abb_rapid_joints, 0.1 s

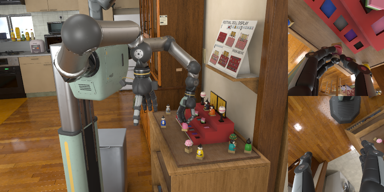R joints 121 48 -95 144 -83 27 97, 336 -186 369, 0 0 -100, 0 100 0, 126, tips 0 -75 145, 23 74 147, 0 74 147, -23 74 147. L joints 94 69 -119 114 -65 3 -67, 384 343 128, -13 -15 -98, 94 -33 -7, 17, tips 0 18 144, 23 -10 146, 0 -17 147, -23 -11 146. Torso joints 782. Base. Camera 675 -1021 727, -35 88 -30, 93 36 -4
T_ROB_R: MoveAbsJ [121.1,47.9,-94.9,144.4,-83.5,26.9,97.2], vmax, fine, tool0;
T_ROB_R: g_MoveTo 126.1;
T_ROB_R: Set_thumb [0.0,-75.3,145.1];
T_ROB_R: Set_index [23.0,73.6,146.7];
T_ROB_R: Set_middle [0.0,73.6,146.7];
T_ROB_R: Set_ring [-23.0,73.6,146.7];
T_ROB_L: MoveAbsJ [93.9,69.1,-119.1,113.8,-65.3,2.6,-66.7], vmax, fine, tool0;
T_ROB_L: g_MoveTo 17.0;
T_ROB_L: Set_thumb [0.0,18.1,144.1];
T_ROB_L: Set_index [23.0,-9.9,145.5];
T_ROB_L: Set_middle [0.0,-16.6,147.0];
T_ROB_L: Set_ring [-23.0,-11.0,145.5];
Set_torso [782.2];
Set_base [0.0,0.0,0.0];

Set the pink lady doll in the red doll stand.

T_ROB_R: MoveAbsJ [121.3,47.9,-94.9,144.3,-83.5,27.2,97.1], vmax, fine, tool0;
T_ROB_L: MoveAbsJ [97.5,71.1,-118.8,112.8,-65.7,4.4,-47.6], vmax, fine, tool0;
T_ROB_L: g_MoveTo 2.1;
T_ROB_L: Set_thumb [0.0,14.4,142.7];
T_ROB_L: Set_index [23.0,-9.7,145.5];
T_ROB_L: Set_middle [0.0,-10.5,145.1];
T_ROB_L: Set_ring [-23.0,-11.7,145.4];
Set_torso [780.7];
